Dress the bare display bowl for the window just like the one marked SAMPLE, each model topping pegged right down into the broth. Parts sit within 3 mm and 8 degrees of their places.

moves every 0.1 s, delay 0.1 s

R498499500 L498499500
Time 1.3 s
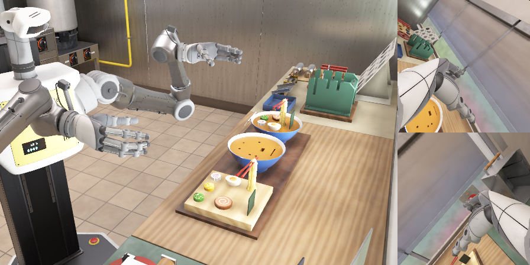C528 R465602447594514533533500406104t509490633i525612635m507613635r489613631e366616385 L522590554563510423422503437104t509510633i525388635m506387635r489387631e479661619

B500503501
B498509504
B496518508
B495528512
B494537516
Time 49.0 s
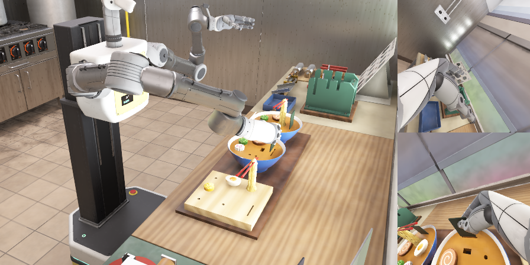C528 R565652538543553573586500449000t518545634i518558635m507549568r489547560e452583489 L554590693583510445444502417104t509510633i525388635m506387635r489387631e493661743

R498503500500499497500t504528487
R498504500500500495500t503528487
R498504500499500495500t503528487
R498504500499500496500t503528487
R498505500t503528486
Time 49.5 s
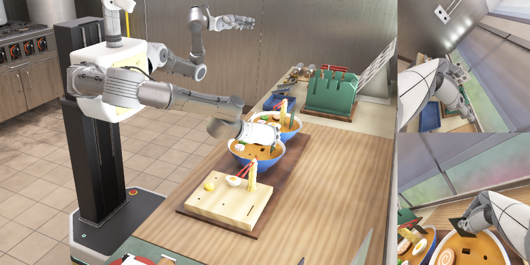C528 R565654538545552573587494450000t518545634i518558635m507549568r489547560e450591484 L553590693583510445444503417104t509510633i525388635m506387635r489387631e493661743

R498505499t503528486
R499504499t503528487
R499502500t503528487
Rt503528487
R498499500t503528487
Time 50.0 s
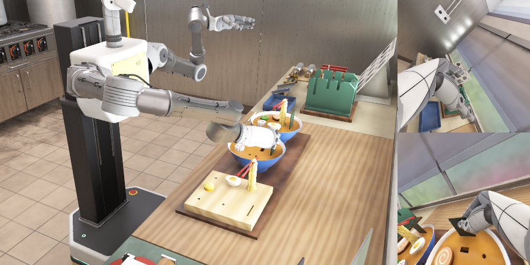C528 R565656538546551573586493450000t518545634i518558635m507549568r489547560e449596483 L554590693583510445444502417104t509510633i525388635m506387635r489387631e493661743

Rt503528486
Rt503528486
R499501500t503528487e501507499
R499504500t503528487
R499506499t503528487
R498506499t503528487
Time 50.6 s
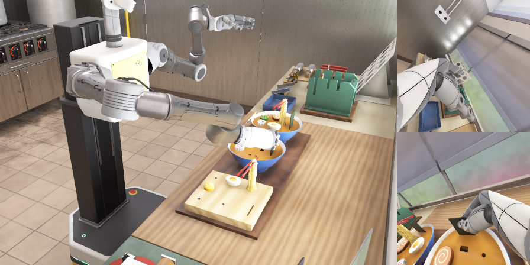C528 R565658538546551573586493450000t518545634i518558635m507549568r489547560e449598482 L554590693583510445444502417104t509510633i525388635m506387635r489387631e493661743

R498505500t503528487
R498504500t503528486
R499502500t502515494i503485494
R499501500t500500501i500499500
Rt500499500i499500500
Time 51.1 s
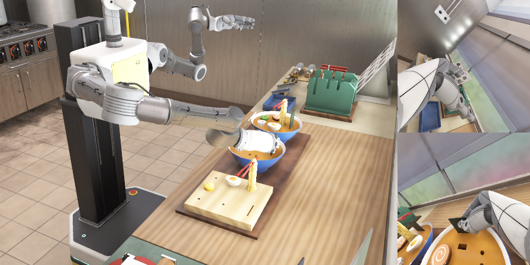C528 R565660538546551573586493450000t518545634i518558636m507549568r489547560e449601481 L554590693583510445444502417104t509510633i525388635m506387635r489387631e493661743

Ri499500500
Rt500500499i500500499
Rt500500499i500501499
R497497497t499496499i499505499m500500501
R495493492t499491500i499508500m500501504r500498505
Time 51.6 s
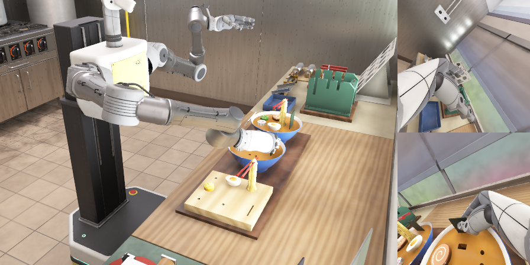C528 R565660538546551573586493450000t517542634i517560635m507549568r489547560e449601481 L554590693583510445444502417104t509510633i525388635m506387635r489387631e493661743

R491488486500502500500t499495500i499504500
R487483480499506501500t499495500i499504500m500498506r500499506
R484480477499510503500t499495500i499505500m500499504r500499505
R482481478499514504500t499491500i500508500m500497505r500499505
R480483481498517505500t498490500i500510500m500499504r500499504
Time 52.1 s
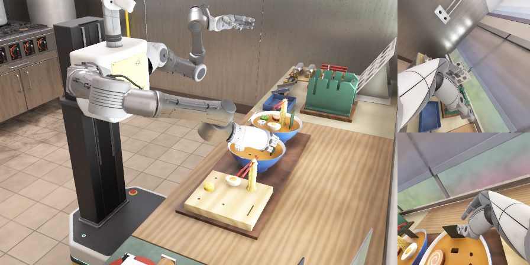C528 R559652529553553566580495441010t516533634i516569635m507548575r489545568e441595478 L553590693583510445444503417104t509510633i525388635m506387635r489387631e493661743

R479486482498518506500t498489500i500511500m500499504r500499502
R478487484498518506500t499490500i500509500
R476489486498517505500m499501502
R473492489498517505500
R471495491498518505500
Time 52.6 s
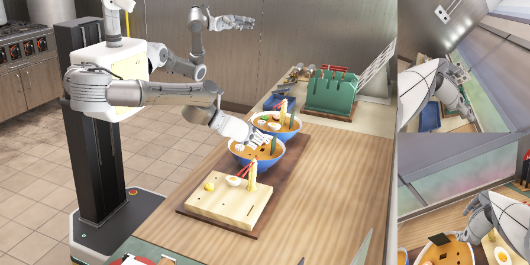C528 R548646519566561545557499418030t513518634i517583635m507547580r489543571e431590475 L554590693583510445444502417104t509510633i525388635m506387635r489387631e493661743

R471500493498518506500
R471505495498518506500
R473510497498518506500
R475515499497518506500
R478519500497518506500
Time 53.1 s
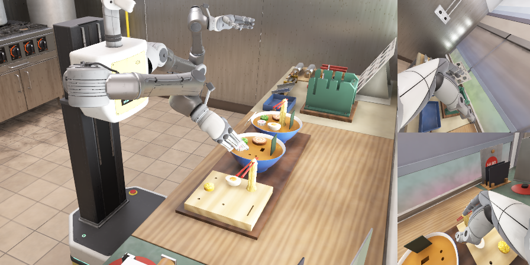C528 R533649514570568519526500404031t513518634i517583635m506547581r489543571e429587475 L553590693583510445444502417104t509510633i525388635m506387635r489387631e493661743

R482523500498518505500
R486528499498518505500e533511513
R491532498498518506500
R496532497498515505500
R499530495499509503500
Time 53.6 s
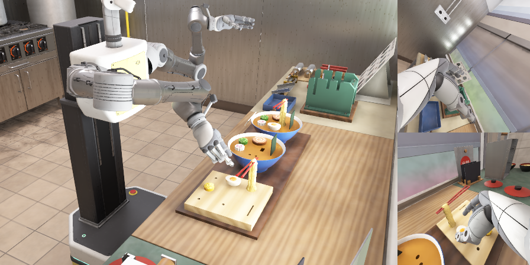C528 R525663513566575495495498400031t513518634i517583635m506547581r489543571e444592480 L554590693583510445445502417104t509510633i525388635m506387635r489387631e493661743

R501525495499504501500
R501517496
R501511497
R501506498
R500504499
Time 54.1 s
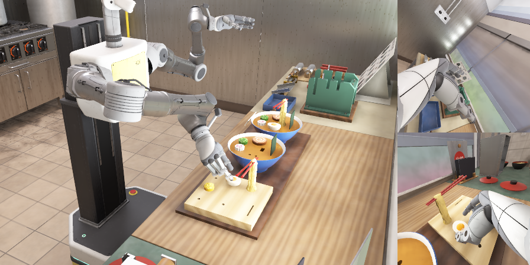C528 R526674510564576490489496401031t513518634i517583635m506547581r489543571e450599482 L553590693583510445444502417104t509510633i525388635m506387635r489387631e493661743

hold
hold
hold
R500504500501500500500
R502509500
R502511499
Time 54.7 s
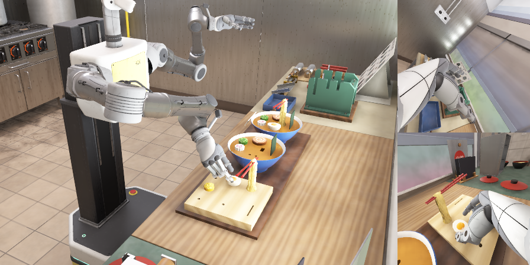C528 R527675510564576490489497401031t513518634i517583635m506547581r489543571e450601482 L553590693583510445444502417104t509510633i525388635m506387635r489387631e493661743

R502511499
R501508500
R500504500t500502500i499499500
Rt501505500i500496500
R499500500
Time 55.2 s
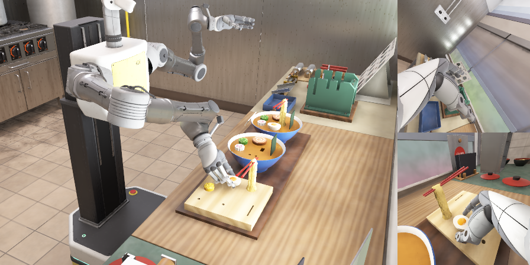C528 R528681510564576490489497401031t513518634i516583635m506547581r489543571e452604483 L554590693583510445444502417104t509510633i525388635m506387635r489387631e493661743

Rt501504500i500495500
Ri500496500
Rt500503500i499496500
Ri500496500
Rt501503500i500495500
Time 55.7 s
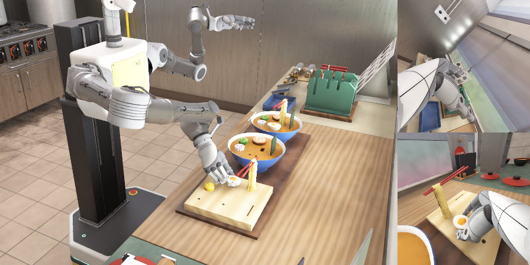C528 R528681510564576490489497401022t514524634i516577635m506547580r489543571e452604483 L554590693583510445444502417104t509510633i525388635m506387635r489387631e493661743

Ri500496500
R499494499t500508498i501491498m500500497r500500498
R499488499t501514497i502486496r500500497
R499483500t501515497i502486496m500500496r500500497
R500478502t501516497i501485497m500500497r500500497
R505470508t501517497m500500497r500500497
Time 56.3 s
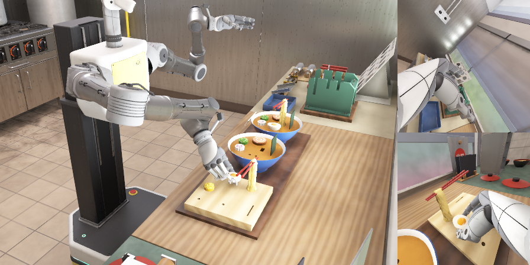C528 R528677510564576490489497401020t514525634i517575635m506547577r489543568e451602483 L554590693583510445444502417104t509510633i525388635m506387635r489387631e493661743

R511464517t501516496m500500497r500500497
R518464526t501516496i502484495m500500497r500501497
R523468532t501516496i503483495m500500497r500501497
R526479535t501516496m500500497r500501497
R526490536t501516496m500500497r500501498
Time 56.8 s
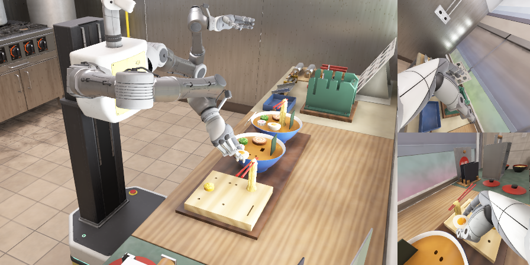C528 R536659521564577490489497401019t515526634i516575635m507547572r489544563e458593490 L554590694583510445445502417104t509510633i525388635m506387635r489387631e493661743

R521501530t501517496i502484496m500501497r500501498
R514508522t501517496r500501499
R508510512t501517496r500501499
R504509506t501517496
R501506503t501517496
